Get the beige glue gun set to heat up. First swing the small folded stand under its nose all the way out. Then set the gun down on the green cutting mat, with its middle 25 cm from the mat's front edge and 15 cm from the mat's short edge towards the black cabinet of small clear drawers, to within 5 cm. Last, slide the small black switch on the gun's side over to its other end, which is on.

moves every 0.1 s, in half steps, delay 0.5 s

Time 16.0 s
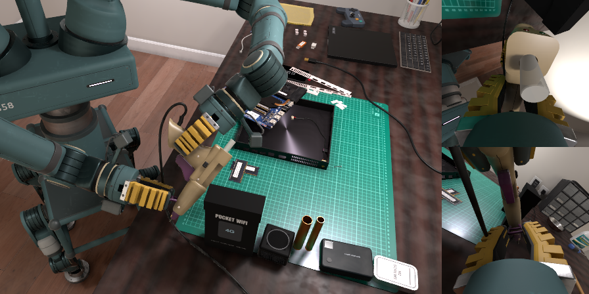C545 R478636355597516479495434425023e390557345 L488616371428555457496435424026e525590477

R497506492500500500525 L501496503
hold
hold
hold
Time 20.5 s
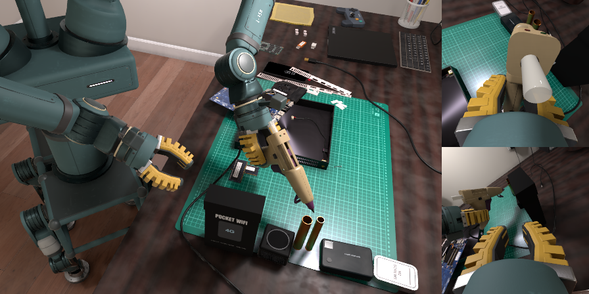C545 R486627364587544479462536415025e387550345 L531635383538571441417500445026e525562486

R545518500512504502500 L522522509500522500500
R548522499508504501500 L517528507500516500500
R548526497506502500500 L509528505
R552530494 L504522501
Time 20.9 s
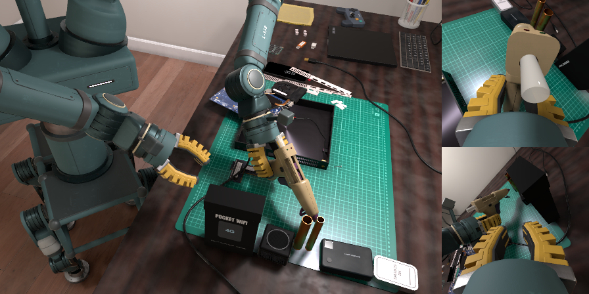C545 R494628367585550483456549425025e392551347 L535644382536570439414500449026e525571487

R551532490 L500514500498500499500
R550534492 L498508499498500499529
R549532491e534542517
R546530492
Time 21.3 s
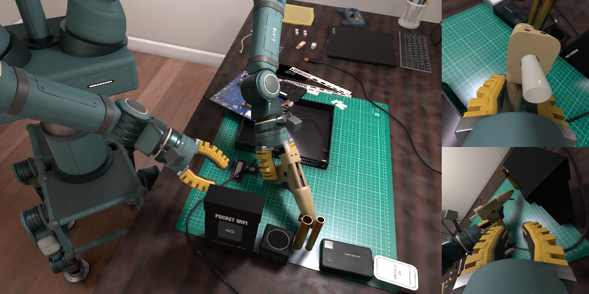C545 R503632367584552485453555431025e399555349 L540649384527570434407500462026e525569487

R540522492
R530518494
R520512497
R511508498 L500500500
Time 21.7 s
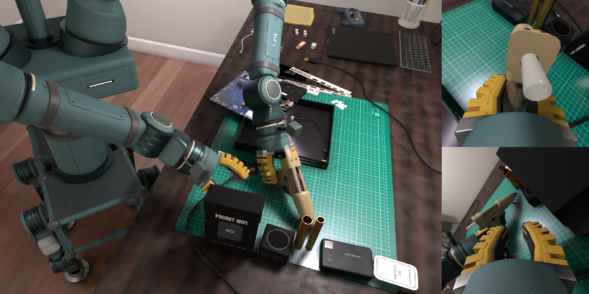C545 R513638366584552485453557432025e407563353 L540652384526570433407500463027e525572487

R507502498
hold
hold
hold
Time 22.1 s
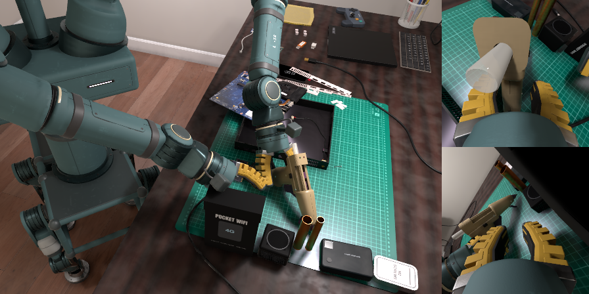C545 R522643364584552485453556432025e413569357 L540653384526570433407499463052e525572487

L500500500500500500460
L500500500500500500460
L500500500500500500460
hold
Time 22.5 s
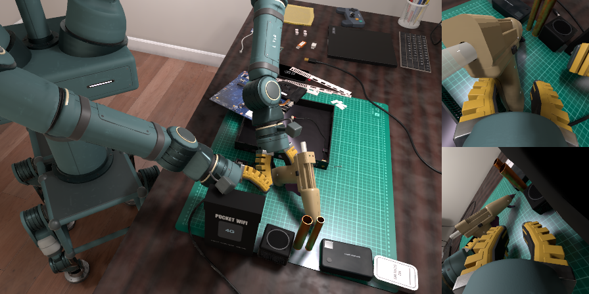C545 R524645364584552485453556432025e415570358 L540653384526570433407499463052e525572487

hold
L498500499500500500465
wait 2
L501500498500502500500
L503496499500504500500
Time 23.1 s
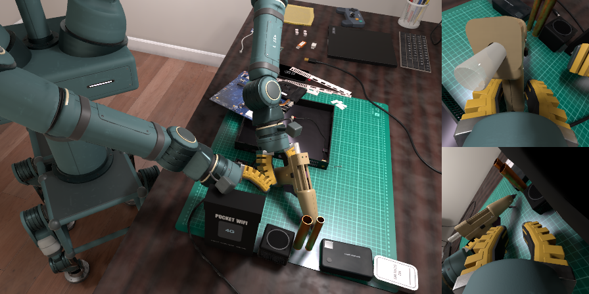C545 R524645364584552485453556432025e415570358 L540653384526570433407499463030e525572487

L506494500500506500500
L514492501500510500500e500478494
L523492502500516500500e501474487
L529494503500522500500e500460477
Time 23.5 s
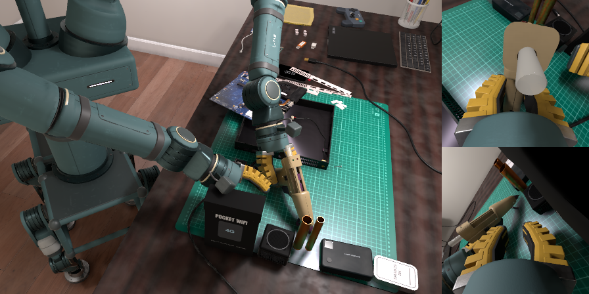C545 R524645364584552485453556432025e415570358 L540653384526570433407499463027e525572487

L527498502500524500500e501462470
L523502502498518499500e501472470
L514504501498512499500e501488481
L506506500e501500492
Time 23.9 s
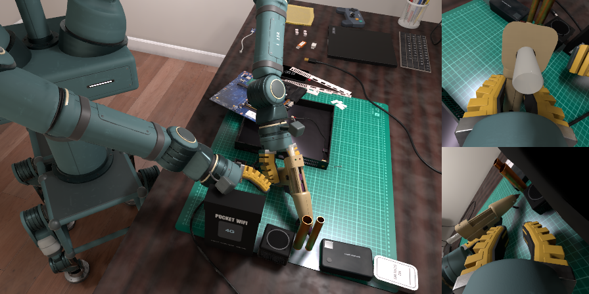C545 R524644364584552485453556432025e415570358 L542652384522570432405499468027e525570486

L504504500500502500529e501504498
Le501504498
hold
hold
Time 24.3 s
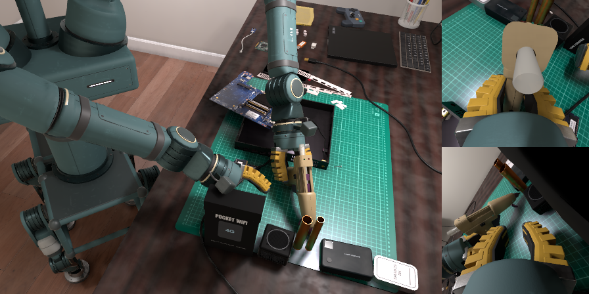C545 R524644364584552485453556432025e415570358 L547652384512570430402499482027e525562481

hold
hold
hold
hold
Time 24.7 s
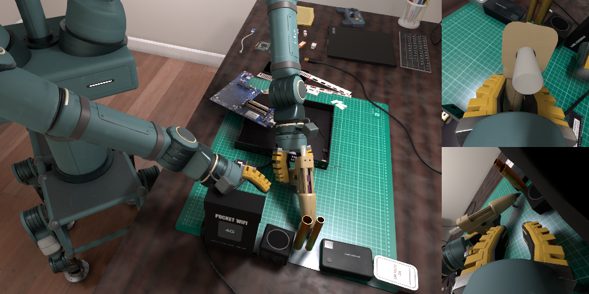C545 R524645364584552485453556432025e415570358 L547653384511570429401499484033e525562479

hold
hold
R506502502504502500500 L500500500500500500460
R512506502510506497500 L500500500500500500460
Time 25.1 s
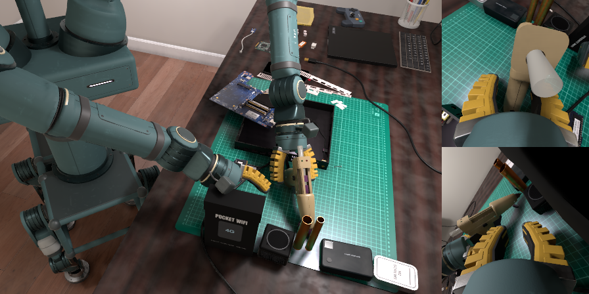C545 R524645364584552485453556432025e415570358 L547653384511570429401499484053e525562479

R525512508519512496500 L500500500500500500460
R534516511525516497500
R542516512525516497500
R544514508519512496500
R543512504
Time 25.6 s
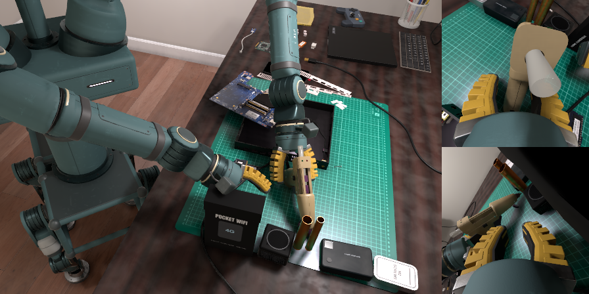C545 R524645364584552485452558434025e415571358 L547653384511570429401499484053e525562479

R538510502503502499500
R531506503 L500500500500500500463
R523502507 L500502500
R515498506
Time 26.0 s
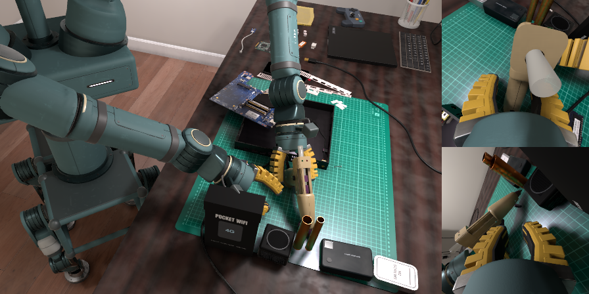C545 R531648366584553485448568449025e419576361 L547653384511570429401499484053e525562479

R510496508
R506494513
R504492519
R501490520
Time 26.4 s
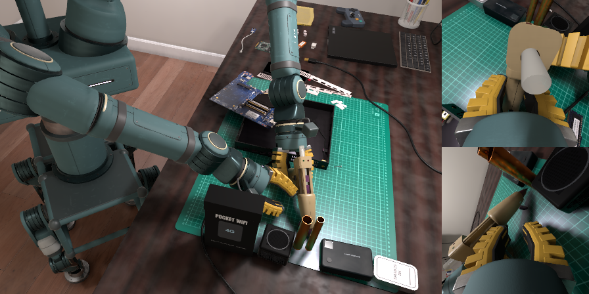C545 R539649367584552485448570452025e425580368 L547652384511570429401499484027e525562479

R500490522
R501490520
R502490518
R501494513
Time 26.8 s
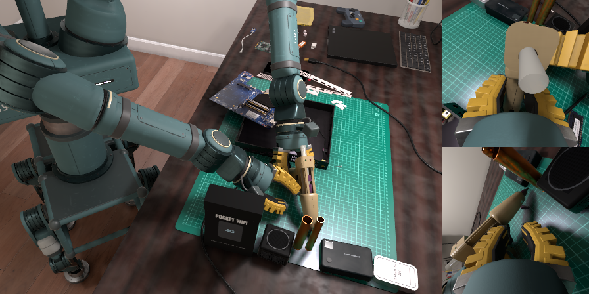C545 R540649368584552484447570452023e427580370 L548653385512570429402499483027e525562480

hold
hold
R496502500
R488504493
